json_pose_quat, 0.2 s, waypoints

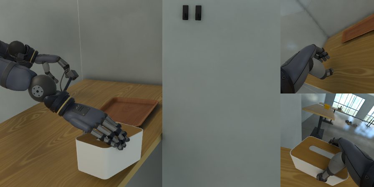R 393 -787 844, 40 4 -91, 55 -81 20, 96, tips 16 -14 120, 21 113 120, 3 110 123, -12 111 119, -28 113 96. L 447 -62 844, 41 -14 -90, -86 26 -44, 34, tips 15 -22 124, 21 -71 125, 4 -71 125, -13 -72 122, -28 -73 110. Camera 66 -1748 1291, 39 87 -30, 91 -41 -2
{"right": {"position": [0.393, -0.787, 0.844], "rotation": [0.043, 0.930, 0.305, 0.202], "gripper": 0.096, "thumb": [0.016, -0.014, 0.120], "index": [0.021, 0.113, 0.120], "middle": [0.003, 0.110, 0.123], "ring": [-0.012, 0.111, 0.119], "little": [-0.028, 0.113, 0.096]}, "left": {"position": [0.447, -0.062, 0.844], "rotation": [0.128, -0.580, 0.783, -0.183], "gripper": 0.034, "thumb": [0.015, -0.022, 0.124], "index": [0.021, -0.071, 0.125], "middle": [0.004, -0.071, 0.125], "ring": [-0.013, -0.072, 0.122], "little": [-0.028, -0.073, 0.110]}}

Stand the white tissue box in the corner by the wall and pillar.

{"right": {"position": [0.393, -0.787, 0.871], "rotation": [0.044, 0.931, 0.301, 0.203], "thumb": [0.014, 0.002, 0.124], "index": [0.020, 0.098, 0.124], "middle": [0.004, 0.101, 0.124], "ring": [-0.013, 0.107, 0.120], "little": [-0.028, 0.115, 0.095]}, "left": {"rotation": [0.129, -0.579, 0.784, -0.184], "thumb": [0.015, -0.021, 0.124], "little": [-0.028, -0.074, 0.110]}}
